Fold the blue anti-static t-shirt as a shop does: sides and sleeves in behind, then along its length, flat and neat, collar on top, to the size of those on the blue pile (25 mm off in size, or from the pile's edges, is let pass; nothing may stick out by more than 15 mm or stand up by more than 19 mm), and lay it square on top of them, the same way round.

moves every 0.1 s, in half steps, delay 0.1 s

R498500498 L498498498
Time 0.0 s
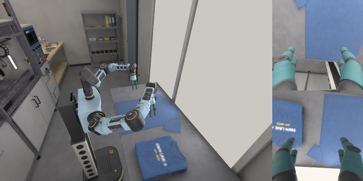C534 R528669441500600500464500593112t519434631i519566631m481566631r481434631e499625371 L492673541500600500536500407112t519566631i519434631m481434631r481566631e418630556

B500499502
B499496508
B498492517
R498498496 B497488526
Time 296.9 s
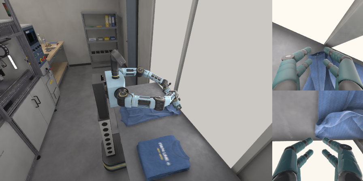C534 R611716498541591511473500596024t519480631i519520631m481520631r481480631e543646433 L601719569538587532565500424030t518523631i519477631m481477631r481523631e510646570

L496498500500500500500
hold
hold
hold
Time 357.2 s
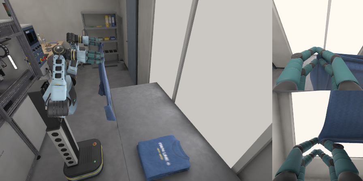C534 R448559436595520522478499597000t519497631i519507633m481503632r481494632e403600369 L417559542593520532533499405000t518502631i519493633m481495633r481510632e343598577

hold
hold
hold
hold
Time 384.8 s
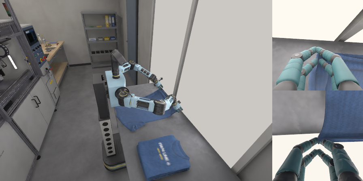C534 R614713487560579515477499597000t519497631i519507633m481503632r481494632e541642418 L583713592558579519533499406000t518502631i519493633m481495633r481511632e485641611

R511522517 L511522521
R511524517 L513524521
R513526517 L513524521502502500500
R513530517 L513528521
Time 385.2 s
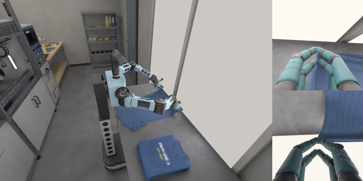C534 R616717491560579515476499597000t519497631i519507633m481503632r481494632e543645423 L586717596559579519532499405000t518502631i519493633m481495633r481511632e486643610

R513530517 L513528519502502500500
R513530515498498500500 L513530519502502500500
R513532513 L513530517
R511532513500496500500 L511530517502502500500
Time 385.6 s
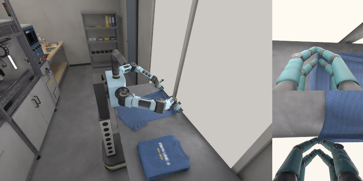C534 R619722494559579515476500597000t519497631i519507633m481503632r481494632e544648428 L589722599559579518531499405000t518502631i519493633m481495633r481511632e488646608

R511532513 L511530515
R511530511500498498500 L511530515502502500500
R511530511500498498500 L509530514502504500500
R508528510 L509526512
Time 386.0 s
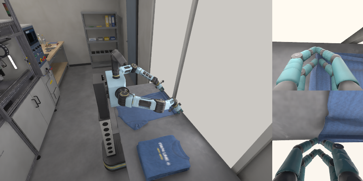C534 R621728497559579516474500597000t519497631i519507633m481503632r481494632e544651432 L591727601559579518530500404000t518502631i519493633m481495633r481511632e490649606

R506526508500496500500 L507524512
R506524506 L504522508500502500500
R504520504 L504520506
R502514502
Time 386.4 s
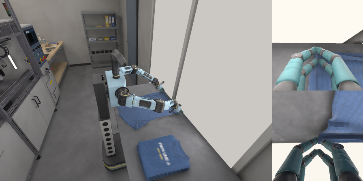C534 R623732498559579517473499596000t519497631i519507633m481503632r481494632e544655436 L593732603559579517528500404000t518502631i519493633m481495633r481511632e492652604

L500506504
hold
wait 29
R502498498
R504500498498500500500 L498500498
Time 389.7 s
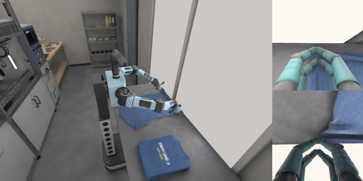C534 R623734499559579517473499596000t519497631i519507633m481503632r481494632e544656438 L593733603559579516528499404000t518502631i519493633m481495633r481510632e493654603

R508500498498500502500 L498500496
R508500498 L498500496
R510500500498500504500 L500500494
R510502498 L500500494
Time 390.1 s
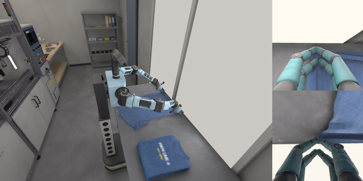C534 R624734499558579517472500596000t519497631i519507633m481503632r481494632e544656439 L593733602559579517528499404000t518502631i519493633m481495633r481510632e493654602

R510502498 L500500494
R506500498500500502500 L498500496
R504500498
hold
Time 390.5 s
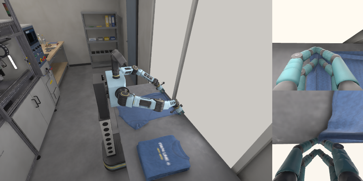C534 R626734499557581517473500596000t519497631i519507633m481503632r481494632e544657441 L594733602559579517528500404000t518502631i519493633m481495633r481510632e493654602

hold
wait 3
Rt500523485i500462471m500464471r500535473 Lt500477483i500537471m500537470r500462472
R500496500t500505494i500483488m500486488r500514489 L498498500t500496494i500516488m500515488r500482489
R502496500t500485500i500510498m500513498r500489499 L498498502t500516500i500490498m500489498r500507498
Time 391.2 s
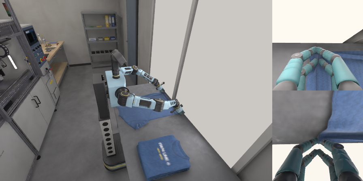C534 R627734499556581517473499596000t519496631i519507633m481504632r481494632e544657442 L593733601559579517528500404000t518502631i519493632m481494633r481511632e493654602

R502496500t500481501i500518499m500521499r500481500 L498496502t500521500i500482499m500481498r500514499
R502496500500500498500t500478501i500521499 L498496502t500518501m500479499r500517500
R500496502t500489501i500514500 Li500488501m500486501r500511501
R500496502i500505500 L498496500t500504500m500495500r500504500
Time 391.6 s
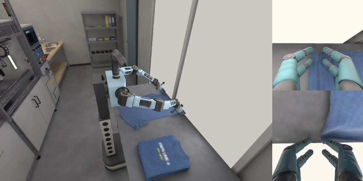C534 R627734499557581516473500596032t519475631i519524631m481521631r481478631e544658443 L594733602559579517528500404028t518523631i519478631m481477630r481524631e493654602

R500496502500500498500t500501500 L498496500
R500496502i500499500 L498496502m500501500
R500494502 L498494502
R502488502500500498500i500499500 L498488502
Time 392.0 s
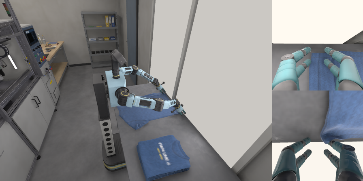C534 R628734500557580516473500596035t519475631i519526631m481525631r481475631e544658443 L594733602559579517528500404033t518525631i519475631m481475631r481525631e493654602

R506482502 L500480504
R508474502502500496500 L502472504
R508468502e502484504 L502468504
R506462500 L500464502
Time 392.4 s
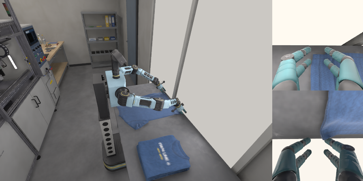C534 R630730500559579517473500596034t519475631i519525631m481525631r481475631e544657444 L594729603559579517528500404034t518525631i519475631m481475631r481525631e493652603

R502458500 L498460502
R498456498498500502500 L496456500500500502500
R496454498 L494456498
R494456500 L492456496e498476506
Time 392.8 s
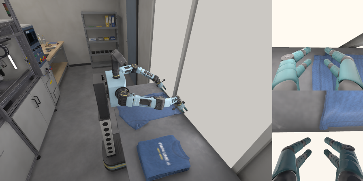C534 R631723500559579516473500596034t519475631i519525631m481525631r481475631e545653442 L594723604559579517528500404034t518525631i519475631m481475631r481525631e492649604

R492456500500500502500 L490458496498500502500e496472506
R490458498 L488460497498500504500e494476506
R490460498500500504500 L486462495
R490464498 L486468495
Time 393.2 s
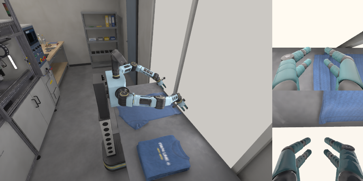C534 R630716500558580516473500596034t519475631i519525631m481525631r481475631e545649440 L593716604557580516528500404034t518525631i519475631m481475631r481525631e490644606

R490470498 L486472495500500502500
R492480498 L490482494
hold
R496496498
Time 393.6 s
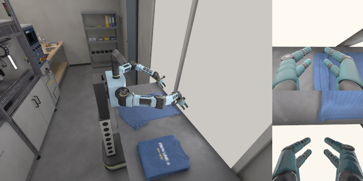C534 R628712500557581516473500596034t519475631i519525631m481525631r481475631e546646438 L591712603557581516527500404034t518525631i519475631m481475631r481525631e489642608

hold
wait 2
B498498505
B494494513
B490488523
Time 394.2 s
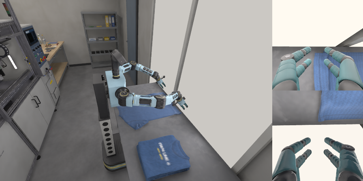C534 R628712501556581517472500596034t519475631i519525631m481525631r481475631e546646438 L591712603556581516528500404034t518525631i519475631m481475631r481525631e488642608

B487484532
B484480540
B480476548
B477471556
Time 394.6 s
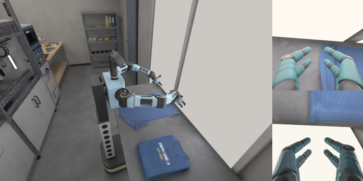C534 R623711510555581522463500593034t519475631i519525631m481525631r481475631e547646439 L577711608555581522537500407034t518525631i519475631m481475631r481525631e474642604

B475468562
B473465568
L498498496 B472463572
B470461576
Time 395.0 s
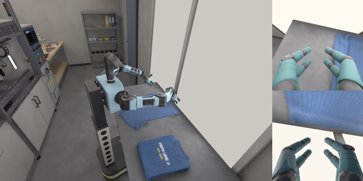C534 R611711527550581531447500585034t519475631i519525631m481525631r481475631e550646443 L547711615550581531553500415034t518525631i519475631m481475631r481525631e447642591

B469459579
B468458581
B469458581
B469458580
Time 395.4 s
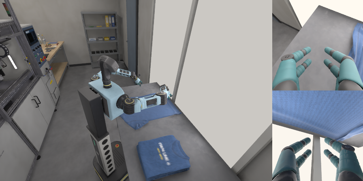C534 R592711545541581542428500570034t519475631i519525631m481525631r481475631e552646449 L508712615541581542572500430034t518525631i519475631m481475631r481525631e417642568

B469459578
B470461575
B472464572
B474466567
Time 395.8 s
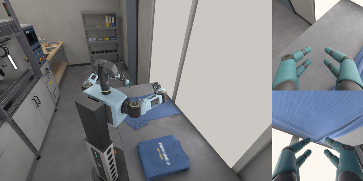C534 R569711557530581551414500551034t519475631i519525631m481525631r481475631e552646455 L471712605530581551586500449034t518525631i519475631m481475631r481525631e394642538

B476469560
B479473553
B481477546
B484481538
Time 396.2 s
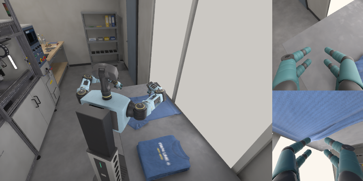C534 R549711563520581556406500534034t519475631i519525631m481525631r481475631e552646459 L444711592520581555594500466034t518525631i519475631m481475631r481525631e381642512

B488485529
B492490520
B496495511
hold
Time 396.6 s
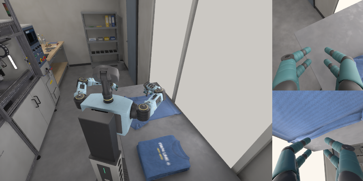C534 R539711564514581557403500525034t519475631i519525631m481525631r481475631e551646462 L432711584514581557597500475034t518525631i519475631m481475631r481525631e376642498

hold
hold
hold
hold
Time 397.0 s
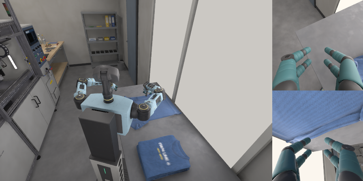C534 R538712565514581557403500524034t519475631i519525631m481525631r481475631e551646462 L431712584514581557597500476034t518525631i519475631m481475631r481525631e376642497

R514496493500504500500t500503499i500496499m500496499r500505499 L509494484498504502500t500498500i500504499m500503500r500497500
R526496493498506500500t500511497i500484495m500484495r500517495 L519492473496506502500t500492498i500514496m500513497r500487497
R538494492498508502500t500504499i500493498m500493498r500507498 L526490463494510502500t500497500i500506499m500505499r500495499
R542492490498510502500t500511497i500483494m500483494r500518494 L530490456494512504500t500501501i500497501m500498501r500502501
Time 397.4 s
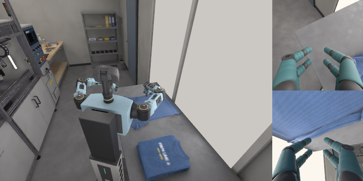C534 R540711564515581557403500526025t519479630i519520630m481520630r481480630e552646461 L432711582514582556597501474027t518522630i519480630m481479630r481522630e375641497

R545492488498512502500t500496502i500507503m500507503r500493503 L534488452494514504500
R549492486498512500500r500491503 L535488448494514504500r500504501
R553492485498514500500 L539490446492514504500
R555492485498514502500 L539490442490516504500
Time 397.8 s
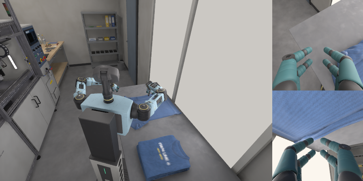C534 R548710563518582554405499532020t519480630i519517630m481517630r481484630e554646460 L438709574517584552594502467029t518523631i519478631m481478631r481523631e374639497

R557492483496516502500 L543490440490516504500
R559494481496516502500 L543490436490518506500
R561494479496516502500 L545492434490518506500
R561494477496516502500e508492496 L545492432490518506500
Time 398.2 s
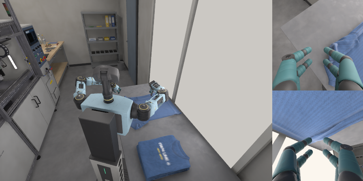C534 R558709560521583551409499541028t519478631i519522631m481522631r481479631e557645458 L446708564519587546591503458030t518523631i519477631m481477631r481523631e375637497

R563494477496516502500e508496494 L547492430490520506500
R563494475496518500500e508496492 L548492428488520505500
R563496471496518500500 L548494426488520507500
R563496469496520502500 L548496424488520507500e526486507
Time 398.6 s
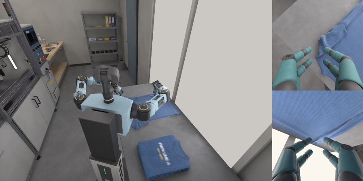C534 R570708557525585547413498549028t519478631i519522631m481522631r481478631e559645456 L454707552520590539585504447030t518523631i519477631m481477631r481523631e377636497

R563496469496520502500 L548496422488522507500
R562496467496520502500 L550496419488522507500
R558498465496520502500 L548498420488522507500
R558498461496520502500 L548498418486522507500
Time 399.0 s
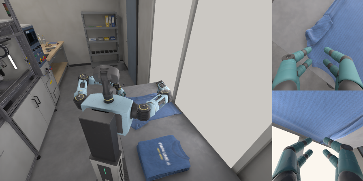C534 R581708552529586542419499559028t519478631i519522631m481522631r481478631e562644453 L463706538521593530577503437030t518523631i519477631m481477631r481523631e381633498

R554498459496520502500 L548498418486522507500
R554496457496520502500 L548498418488522507500
R550496457496520502500 L546500416490520506500
R548498456496520502500 L546502416492520508500
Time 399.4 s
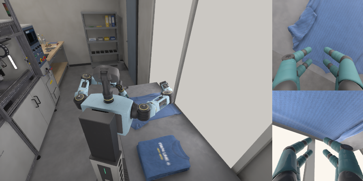C534 R591708545532588536427499569028t519478631i519522631m481522631r481478631e565644450 L471706524520596520568501427030t518523631i519477631m481477631r481523631e388633500

R546500454496518502500 L546504416492518508500
R546502452496518504500 L546506416492518508500
R546506450496520504500 L544508416494516508500
R544508450496520504500e511498483 L544508416494516508500e566496497
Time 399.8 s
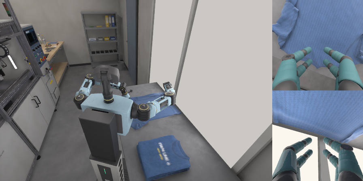C534 R600708537534589530436499577028t519478631i519522631m481522631r481478631e568644446 L480707509517598514560501420030t518523631i519477631m481477631r481523631e397633500

R541510448496518504500e513498481 L542510418494516508500
R539512448496518504500e511498481 L540512420496516506500
R539512448496518504500 L538516420496516506500
R539514448498518504500 L538518420494514506500
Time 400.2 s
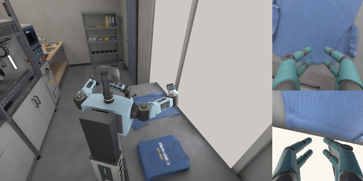C534 R608711528535591524445499583028t519478631i519522631m481522631r481478631e571644442 L488709495512599510551502414030t518523631i519477631m481477631r481523631e408632500

R537516446498518504500 L538520422494514508500
R535518446498516504500 L536518426494514506500
R533518448496516504500 L535518428496514506500
R529518448496516504500 L533518430496514506500
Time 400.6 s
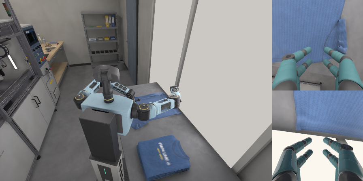C534 R615714519535592520454498589028t519478631i519522631m481522631r481478631e574645437 L495712481508599506544502410030t518523631i519477631m481477631r481523631e420634497

R528518449498516502500 L531520432496512506500
R526518451498514502500 L529520435496512504500
R524516453498514502500 L527520439496512504500
R522516455498512504500 L525518441496512504500
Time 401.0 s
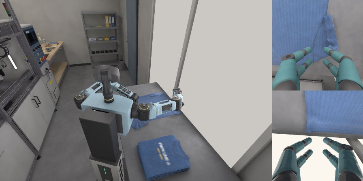C534 R621717511534593515463499593028t519478631i519522631m481522631r481478631e576646433 L501716470504600503536502407030t518523631i519477631m481477631r481523631e430637493

R520514457498512504500 L521518445496510504500
R518514459498512502500 L522516449498510504500
R514514461498510502500 L518516453498508504500
R510512465498508502500 L516514459498508502500
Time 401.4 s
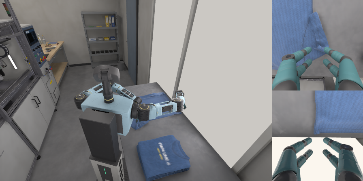C534 R625721503533594512470499595028t519478631i519522631m481522631r481478631e578647429 L505719460501600501530501405030t518523631i519477631m481477631r481523631e438640489

R507506476 L509508474
L503504486
L498500496500500500500
hold
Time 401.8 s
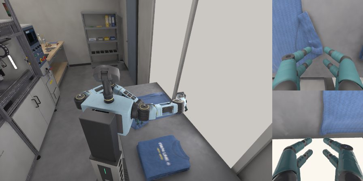C534 R627722499533594510473499596028t519478631i519522631m481522631r481478631e578647427 L508721455500600500527500404030t518523631i519477631m481477631r481523631e442642486

L498498498
hold
hold
hold
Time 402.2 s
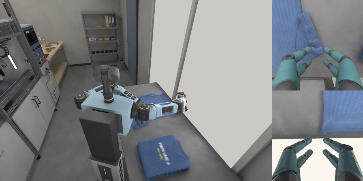C534 R627722499533594510473500596028t519478631i519522631m481522631r481478631e578647427 L508721455500600500527500404030t518523631i519477631m481477631r481523631e442642486

R496498500
hold
R496496498500502500500
hold
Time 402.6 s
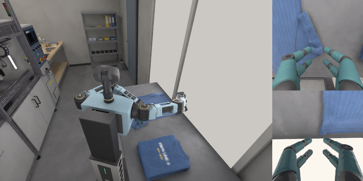C534 R627723499533594510473500596028t519478631i519522631m481522631r481478631e578647427 L508721454500600500527500404030t518523631i519477631m481477631r481523631e442642486

hold
hold
R496504502 L500504496500496500500
R496512506 L502508492500492500500
R494518510 L503514488500488500500e510518492
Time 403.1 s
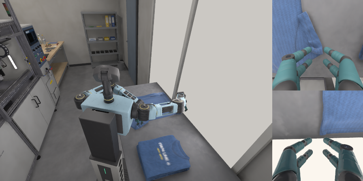C534 R627723499533594509474500597028t519478631i519522631m481522631r481478631e578647427 L508721454500600500527500404030t518523631i519477631m481477631r481523631e442642486

R494522510 L503518486500486500500e510528492
R494524508e489510525 L505524486500484500500e508538492
R494528508 L503528488500482498500e506550492
R496528504 L503532488500482498500e502550492
